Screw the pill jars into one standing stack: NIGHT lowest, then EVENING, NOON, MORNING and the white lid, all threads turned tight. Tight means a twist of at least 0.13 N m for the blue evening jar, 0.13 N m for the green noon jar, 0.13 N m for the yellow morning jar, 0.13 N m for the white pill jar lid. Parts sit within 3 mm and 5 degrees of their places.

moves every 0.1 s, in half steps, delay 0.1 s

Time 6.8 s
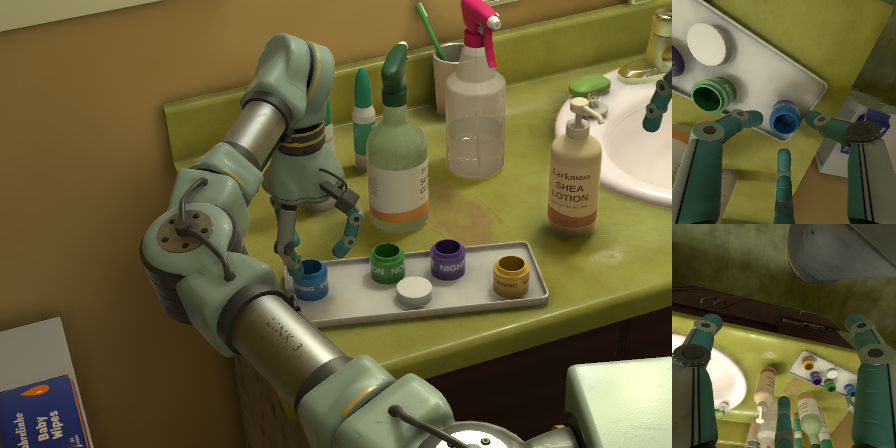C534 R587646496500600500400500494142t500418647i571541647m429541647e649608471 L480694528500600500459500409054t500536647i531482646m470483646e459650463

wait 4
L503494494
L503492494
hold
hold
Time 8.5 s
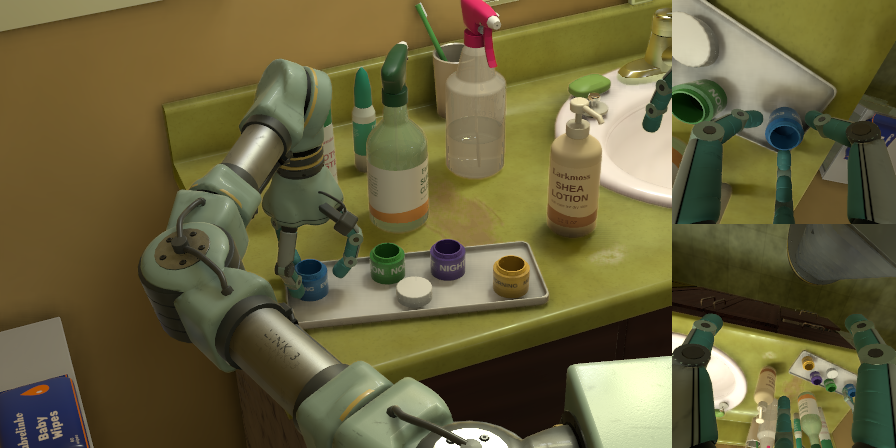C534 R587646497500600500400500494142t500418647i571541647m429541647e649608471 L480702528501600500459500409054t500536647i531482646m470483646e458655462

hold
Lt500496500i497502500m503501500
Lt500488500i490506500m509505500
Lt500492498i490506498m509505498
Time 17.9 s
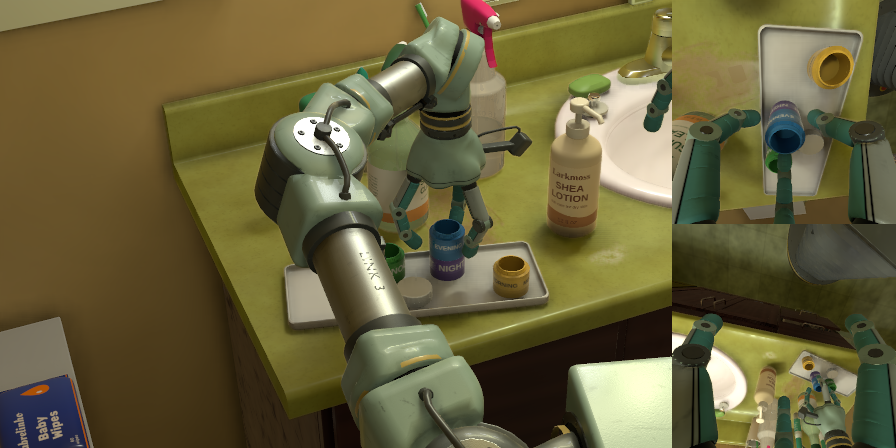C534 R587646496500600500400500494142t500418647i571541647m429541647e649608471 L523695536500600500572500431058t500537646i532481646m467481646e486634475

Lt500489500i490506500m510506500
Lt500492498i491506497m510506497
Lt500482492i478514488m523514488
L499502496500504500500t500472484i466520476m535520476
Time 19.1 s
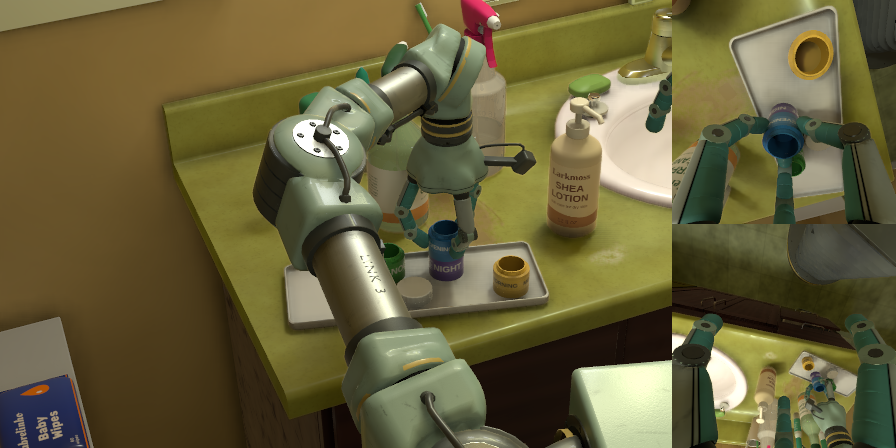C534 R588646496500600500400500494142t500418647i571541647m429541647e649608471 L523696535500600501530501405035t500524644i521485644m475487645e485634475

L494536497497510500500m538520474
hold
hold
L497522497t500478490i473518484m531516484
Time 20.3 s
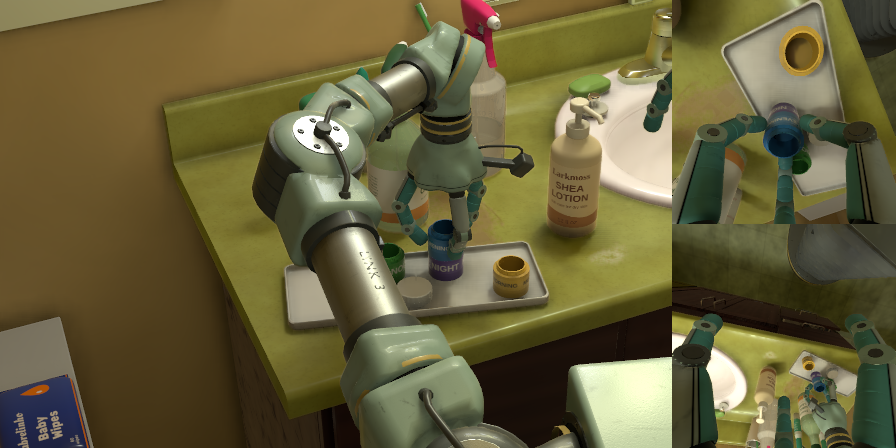C534 R587646497500600500400500494142t500418647i571541647m429541647e649608471 L523696535500600500526500403046t500530644i525482645m471485645e486633474

L486454491500370500500m499498501
L475454485500360500500
L470456479500354500500t500497500i498502500m503501500
L460466474500354500500t500494499i493505498m508504498
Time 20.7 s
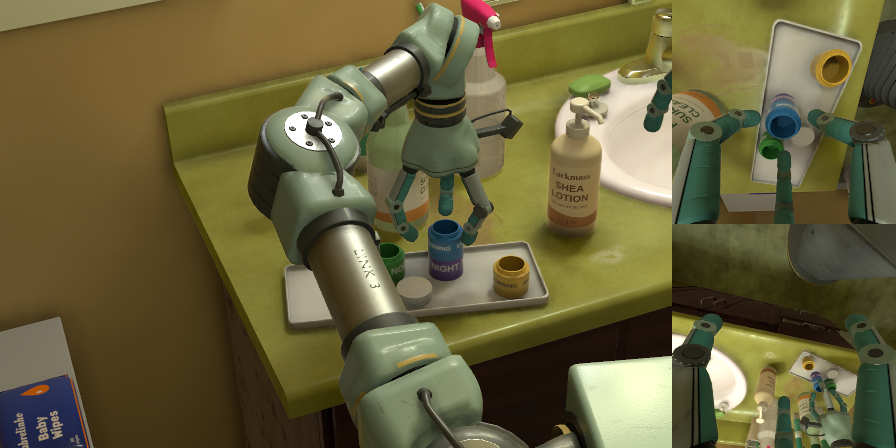C534 R587646496500600500400500494142t500418647i571541647m429541647e649608471 L520689534500600500580500440061t500539646i533480646m466481647e484631473

L454474474500354500500t500497500i498502500m503501500
L451488480500354500500t500494499i492505498m509505498
L450500487500354500500t500501501i502499501m498499501
L455516498500352500500
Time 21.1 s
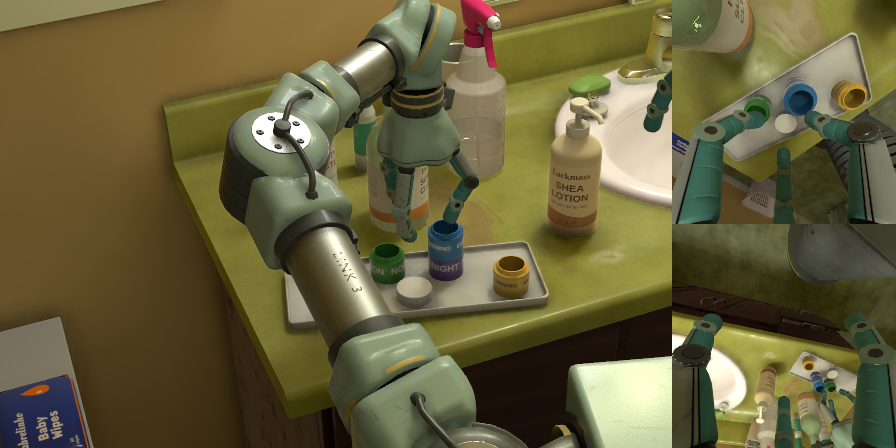C534 R587646496500600500400500494142t500418647i571541647m429541647e649608471 L512685531500600500595500530048t500533646i527484645m473484646e476630469

L459526508500354500500
L468534518500358500500
L475538520500368500500
L485534516500392500500
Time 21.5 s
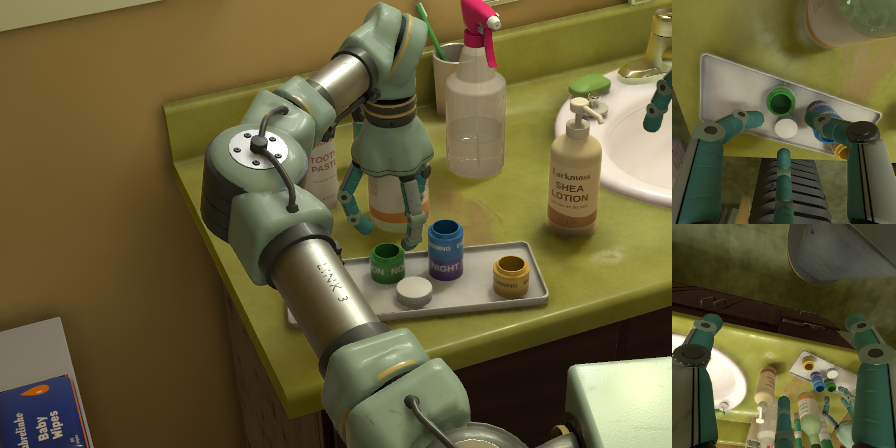C534 R587646496500600500400500494142t500418647i571541647m429541647e649608471 L505689532500600500542500591054t500535647i530483646m470482647e473635469

L492526512500420500500
L497514508500452500500
L500508503500476500500
hold
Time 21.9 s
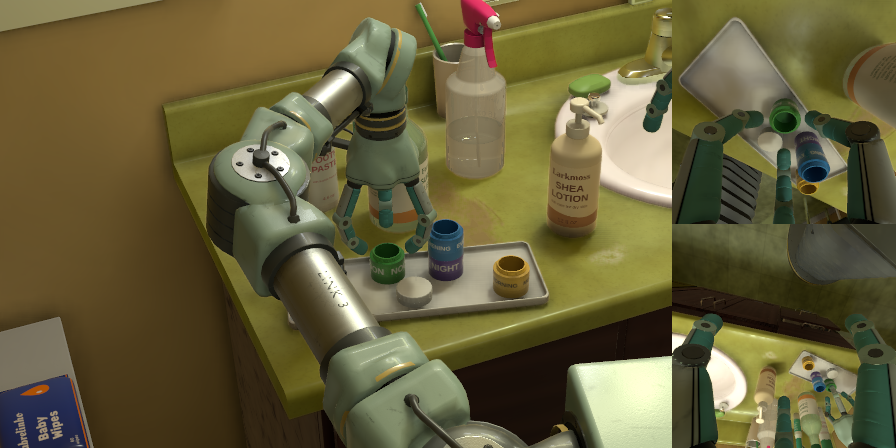C534 R587646496500600500400500494142t500418647i571541647m429541647e649608471 L504694535500600500500500600054t500536647i530482646m470482647e474638470

hold
hold
L500510497e505520509
L501522499500500503500e507524507
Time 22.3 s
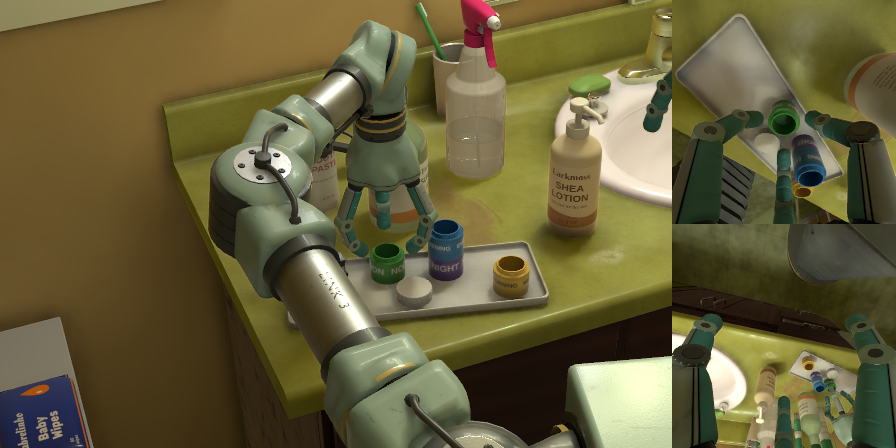C534 R587646496500600500400500494142t500418647i571541647m429541647e649608471 L504694535500600500497500600054t500536647i530482646m470482647e474638471

L501536499
L501540499
L502534496
L502524496t500495500i497502500m504503500
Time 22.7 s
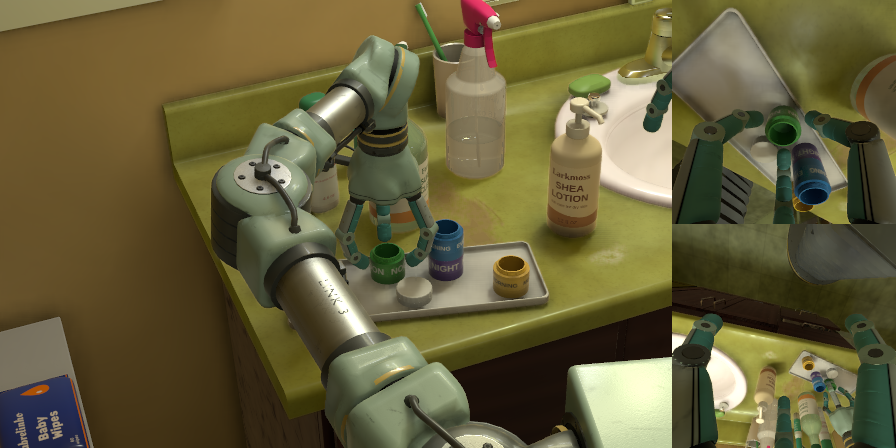C534 R587646497500600500400500494142t500418647i571541647m429541647e649608471 L504700535499600500497500600054t500536647i530482646m470482647e474642471

L502512496t500488500i491506500m510506500
Lt500491498i489506497m511507497
Lt500497500i498501500m502501500
Lt500495499i496502499m505503498
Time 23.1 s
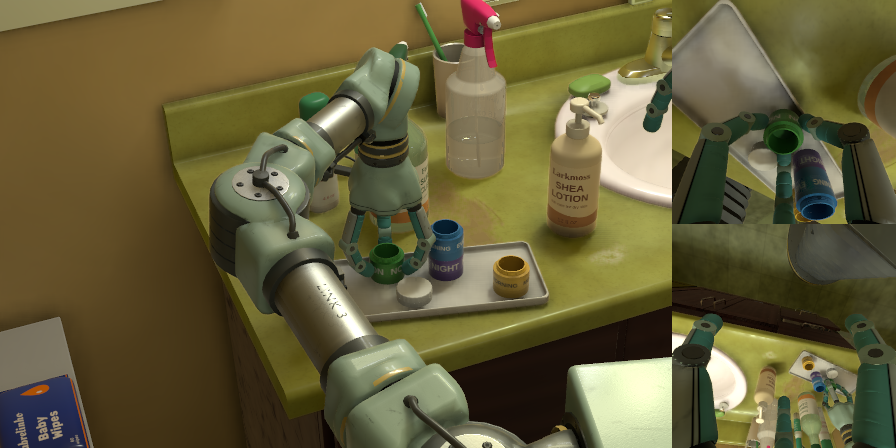C534 R587646496500600500400500494142t500418647i571541647m429541647e649608471 L504703535499600500497500600039t500528646i524486646m476486646e473644471

Lt500484494i484509493m518510492
Lt500474488i470517483m531518482
Lt500471484i465520476m536521475
L500494497t500473486i467519479m533520478
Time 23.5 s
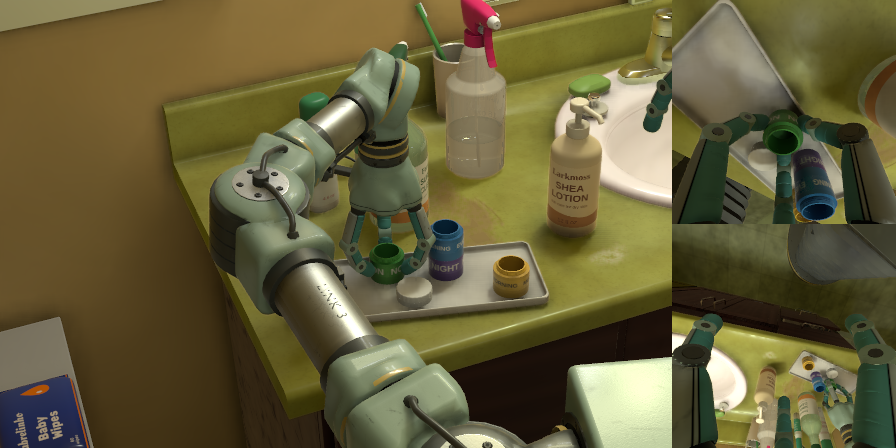C534 R587646496500600500400500494142t500418647i571541647m429541647e649608471 L504703535499600500497500600036t500525646i523487646m477487646e473644471

L500484497t500475487i469518481m531518480
L500472497500494500500t500476488i471518482m530518481
L502458496500470500500t500477489i471517483m530517482
L503448494500440500500m529517482
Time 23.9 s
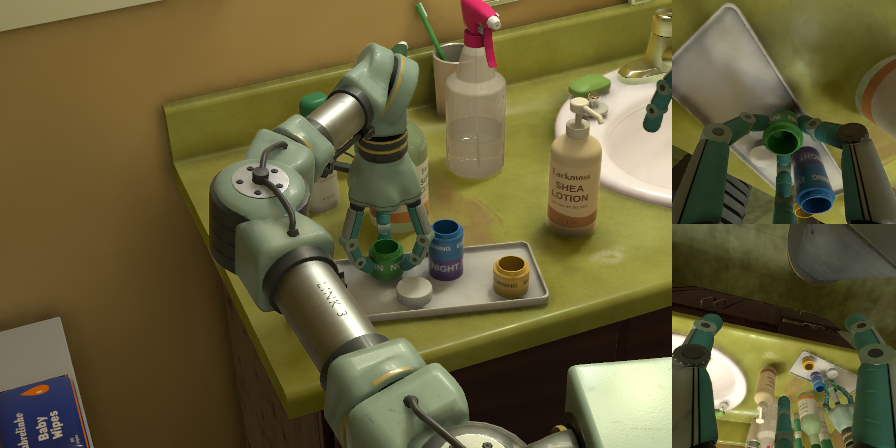C534 R587646496500600500400500494142t500418647i571541647m429541647e649608471 L504701535499600500495500600036t500525646i523487646m477487646e473643471

L507442493501404499500i472517483
L513442493503378500500t500478489
L520442495501362501500m529517483
L526444495500356500500
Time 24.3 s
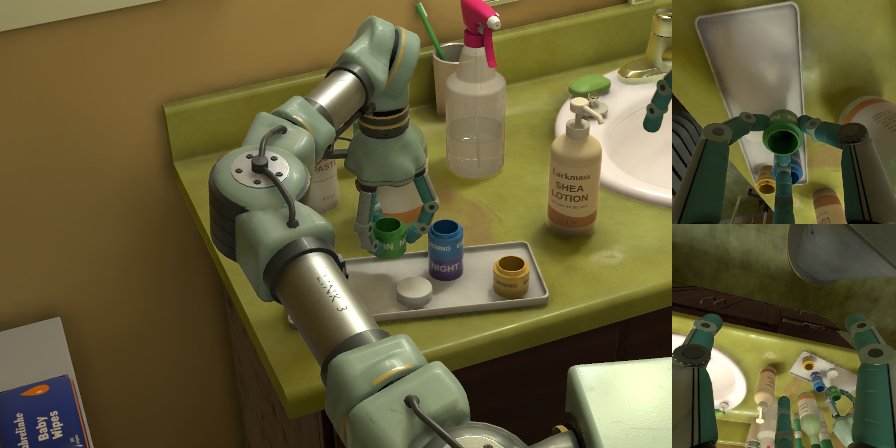C534 R587646496500600500400500494142t500418647i571541647m429541647e649608471 L505691534499600500436499577036t500525646i523487646m477487646e474639471

L531448498500354500500
L534456499500354500500
L540466499500354500500
L543476499500354500500e537514520
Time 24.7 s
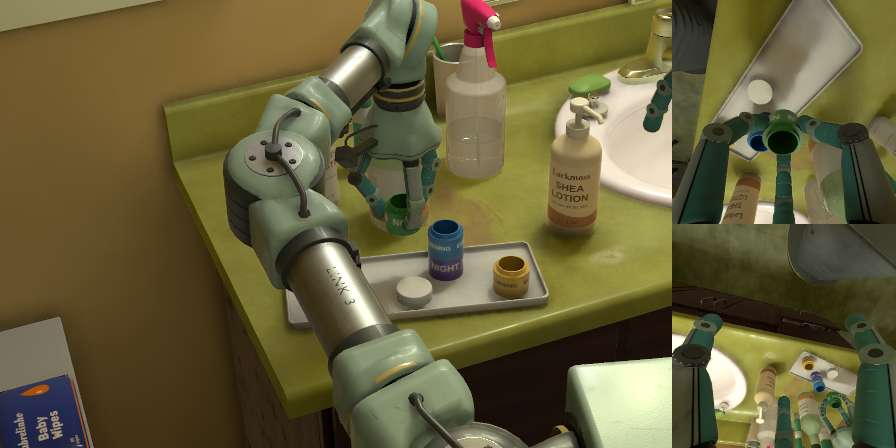C534 R587646496500600500400500494142t500418647i571541647m429541647e649608471 L510683535499600500400499505036t500525646i523487646m477487646e479636473

L545486499500354500500e537520520
L545496499501354501500
L542502502501356501500
L538506500501364501500
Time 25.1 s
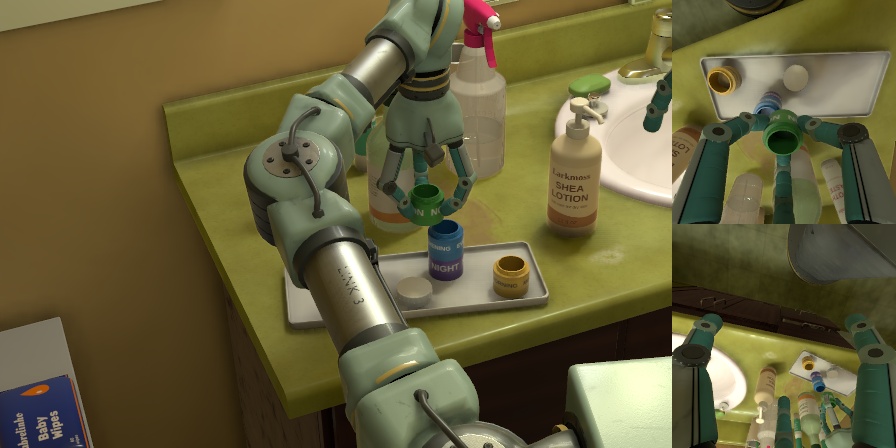C534 R587646496500600500400500494142t500418647i571541647m429541647e649608471 L518682535499600500430499429036t500525646i523487646m477487646e484639475

L530506500501388499500
L520506498501418499500
L511502498501450499500
hold
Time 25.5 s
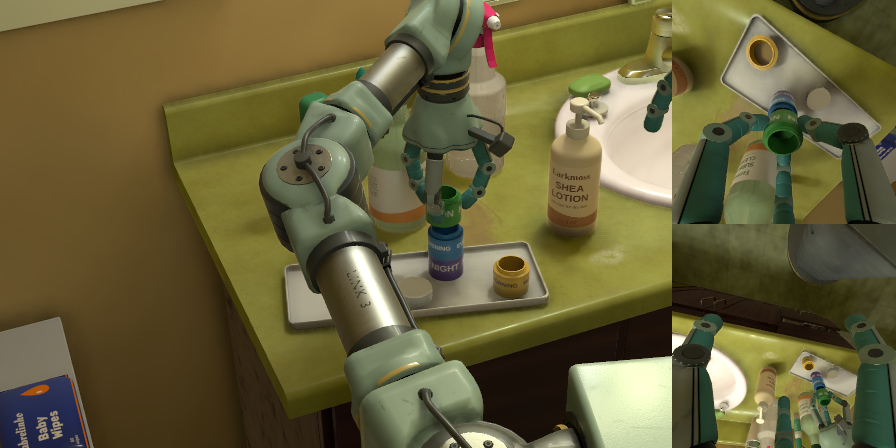C534 R587646496500600500400500494142t500418647i571541647m429541647e649608471 L522683535500600500474500403036t500525646i523487646m477487646e486642477

L503498497500490500500
hold
hold
hold
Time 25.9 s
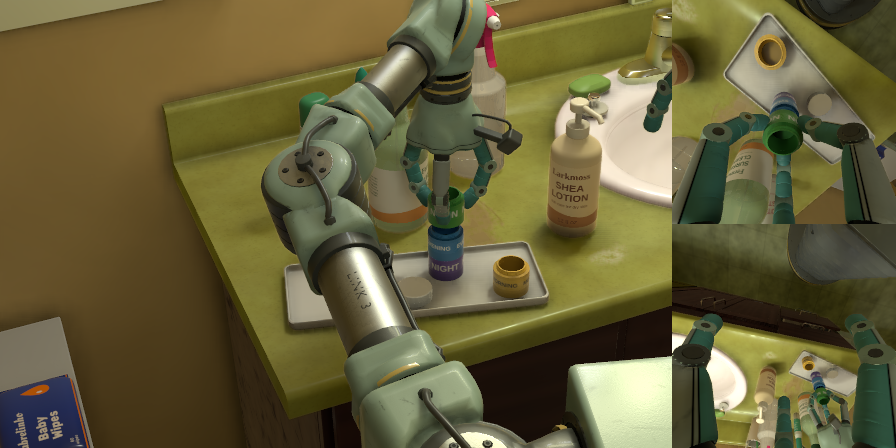C534 R587646496500600500400500494142t500418647i571541647m429541647e649608471 L522684535500600500481500402036t500525646i523487646m477487646e487643477

L499502496500484500500
L500510494501468499500
L500516494501464499500
L500518494500472500500
L500516497
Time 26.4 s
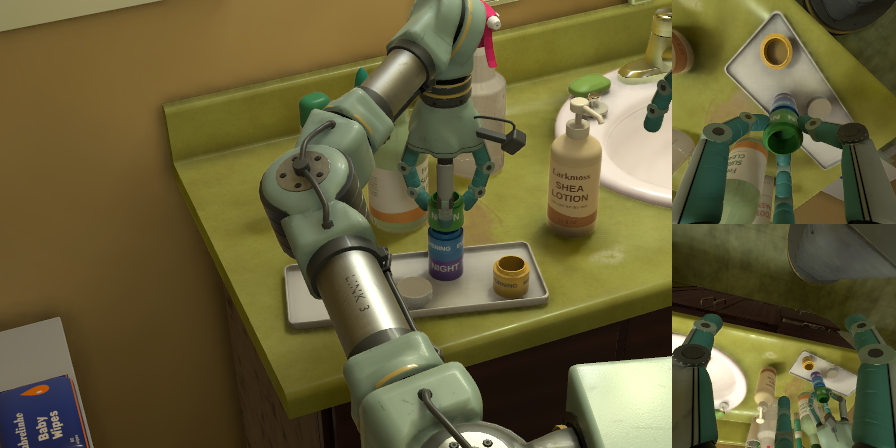C534 R587646496500600500400500494142t500418647i571541647m429541647e649608471 L522686535500600500496500400036t500525646i523487646m477487646e486645477

L500512497500500500500
L500506497500534500500
L499506496500572500500
L497506497500612500500
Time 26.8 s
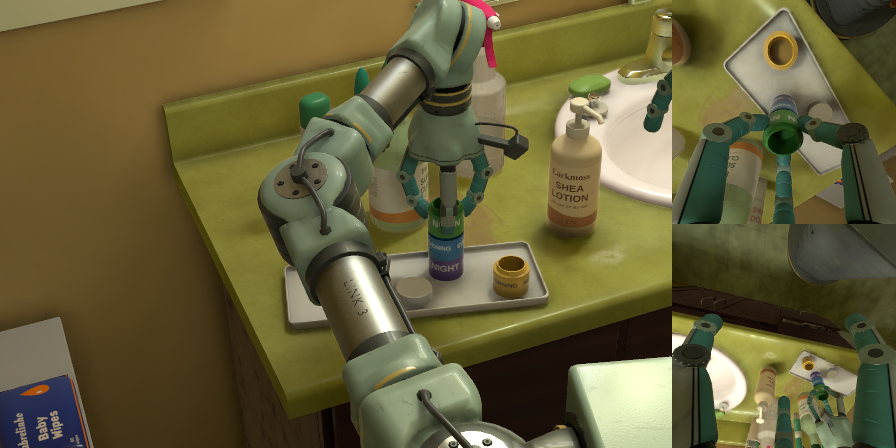C534 R587646496500600500400500494142t500418647i571541647m429541647e649608471 L522687535500600500496500400036t500525646i523487646m477487646e486646477

L497506497500636500500
L497506497500650500500
L499506499499656501500i471517483m530517482
L499506499499658501500
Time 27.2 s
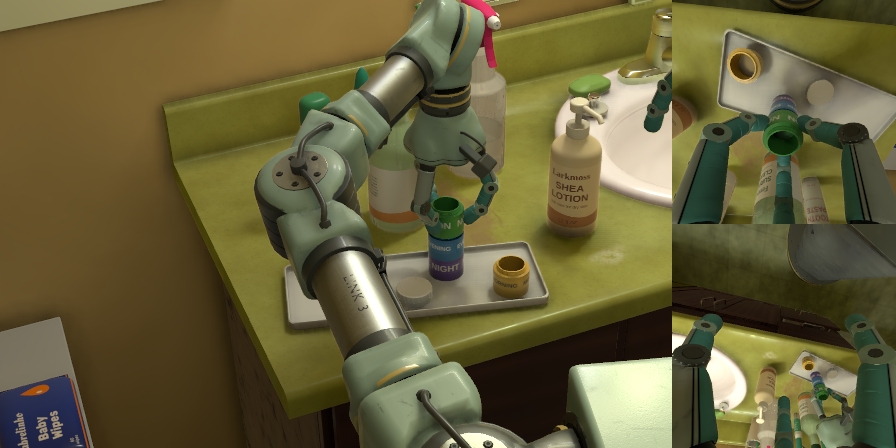C534 R587646496500600500400500494142t500418647i571541647m429541647e649608471 L522687535500600500434500425036t500525646i523486645m477487646e485643476

L499508499499658501500
L499508499500658500500e504490499
L499508499500658500500e506492500
L499508499500658500500e506498503
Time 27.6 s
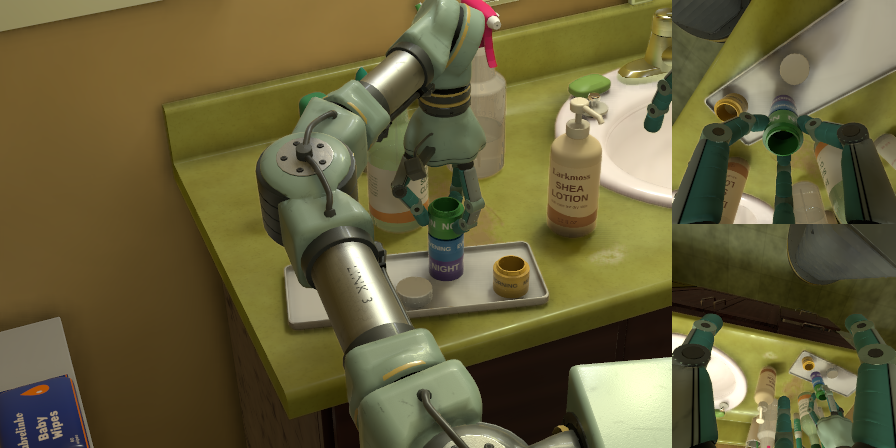C534 R587646496500600500400500494142t500418647i571541647m429541647e649608471 L522687535500600500401500515036t500525646i523486645m477487646e485639476

L499508499499658501500e508492500
L499508499499658501500e508490500
L499508499499658501500e510488499
L500508497500658500500e507494502
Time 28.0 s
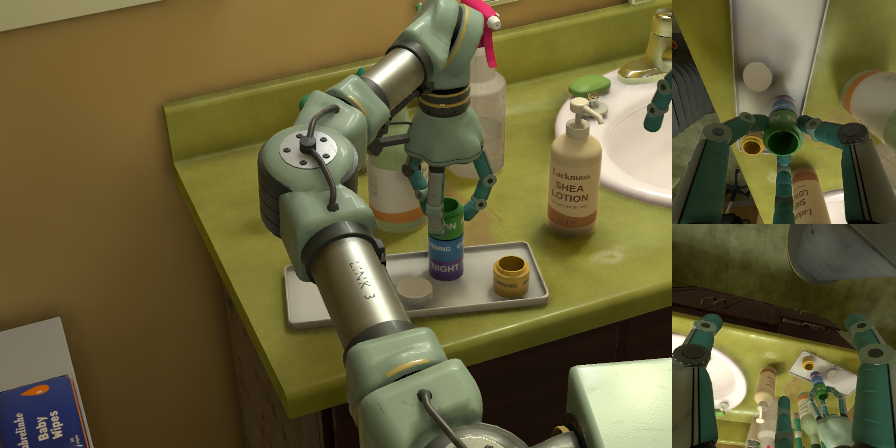C534 R587646496500600500400500494142t500418647i571541647m429541647e649608471 L522687535500600500441500580036t500525646i523486645m477487646e485637475

L500510497500658500500
L500510497500658500500
L500510497500658500500
L500510497500658500500
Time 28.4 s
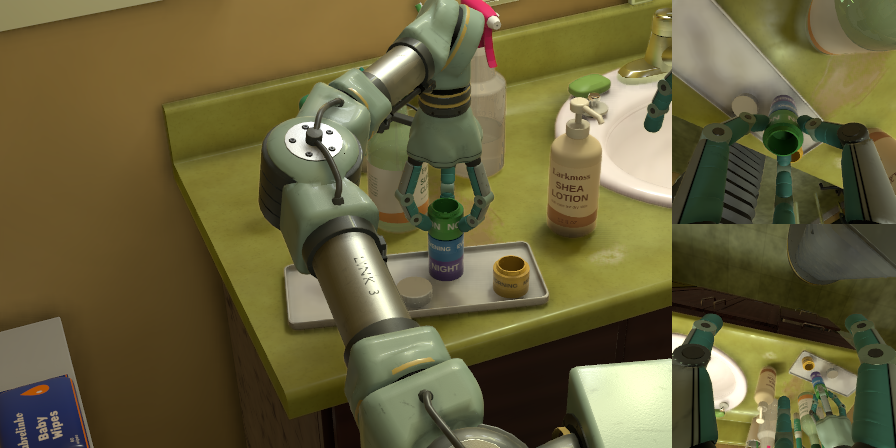C534 R587646496500600500400500494142t500418647i571541647m429541647e649608471 L522688535500600500525500597036t500525646i523486645m477487646e486635475

L500510497500658500500
L499510496500658500500
L499510496500658500500
L499510496499658501500t500477489i471518482m531517481
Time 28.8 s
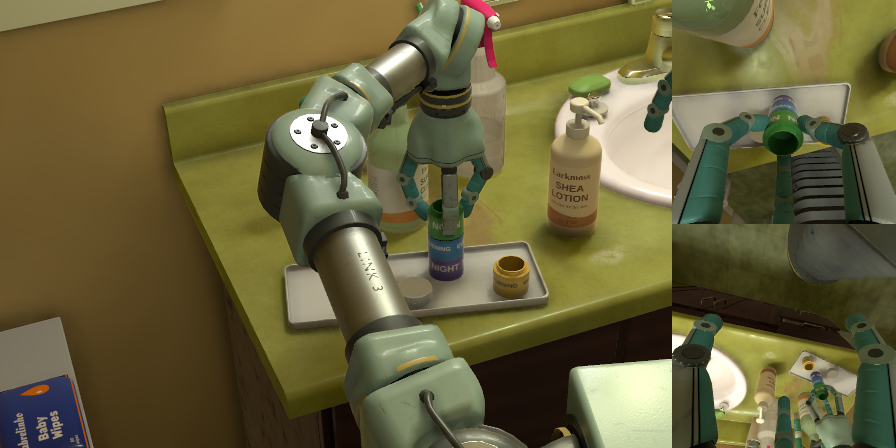C534 R587646496500600500400500494142t500418647i571541647m429541647e649608471 L522688535500600500595500531036t500525646i523486645m477487646e486632474

L499510496499656501500
L499510496499648501500
L499510496500634500500
L499510496500612500500
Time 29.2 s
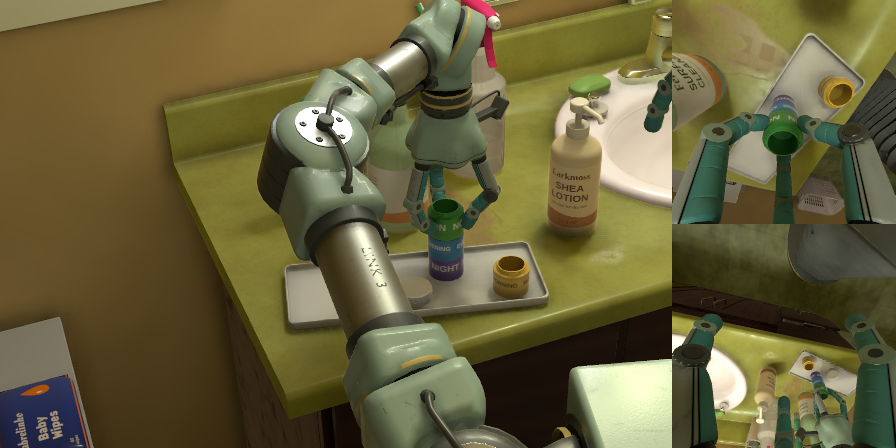C534 R587646496500600500400500494142t500418647i571541647m429541647e649608471 L522688535500600500590500456036t500525646i523487645m478487646e487630474

L499510496500588500500
L497510497500556500500
hold
hold
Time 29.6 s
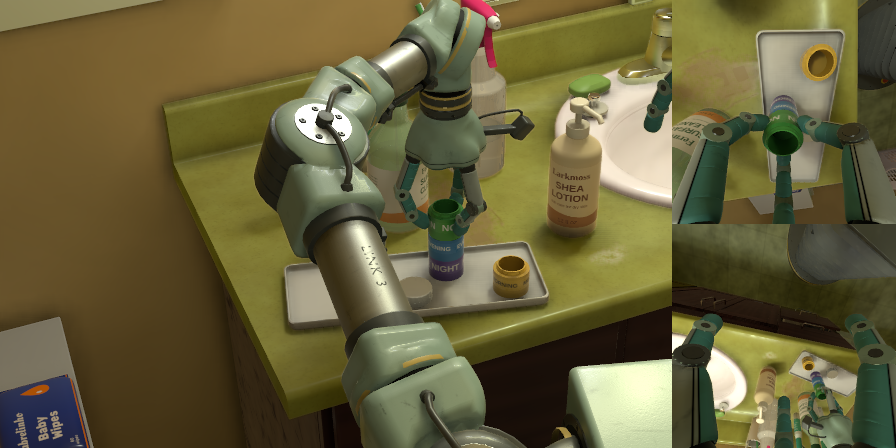C534 R587646496500600500400500494142t500418647i571541647m429541647e649608471 L522688535500600501552501415036t500525646i523487645m478487646e486629473

L500510497
hold
hold
L500504497499500501500t500488496i484509493m517510493
L500500497499498501500t500501500i499500500m501500500
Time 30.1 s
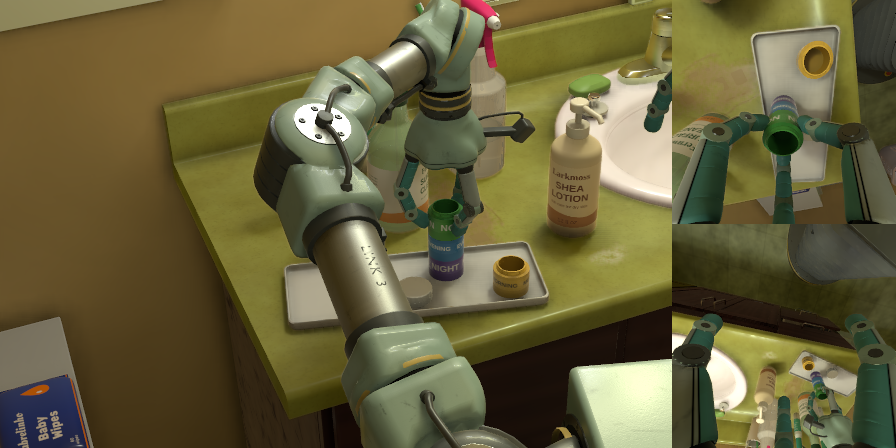C534 R587646496500600500400500494142t500418647i571541647m429541647e649608471 L522688535500600501551501414036t500525646i523487645m478487646e486629473

L500498497t500502500i501499500m499499500
L500498497t500502500i502499500m498499500
Lt500503500i503499500m497499500
L500496497500494500500t500508500i507496500m493496500
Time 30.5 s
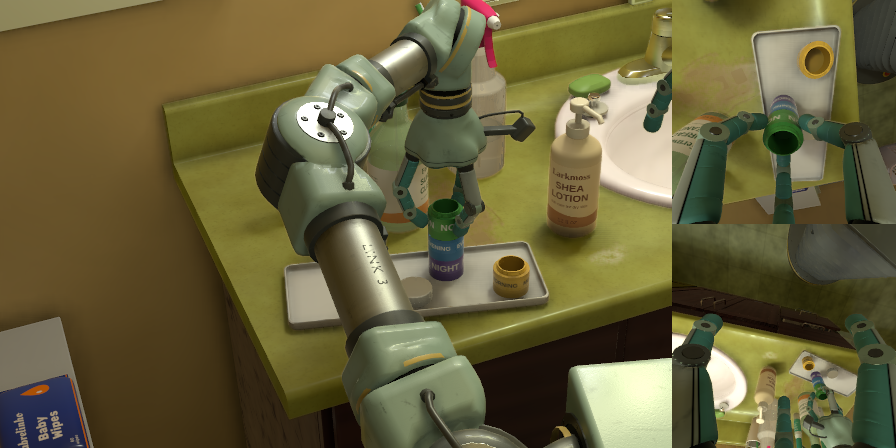C534 R587646497500600500400500494142t500418647i571541647m429541647e649608471 L522688535500600500551500414042t500528646i526485646m475485646e487629473

L499496499500470500500t500511500i509495500m491495500
L499494501500438500500i506496500
L500494500500406500500m496498500
L499496499500386500500
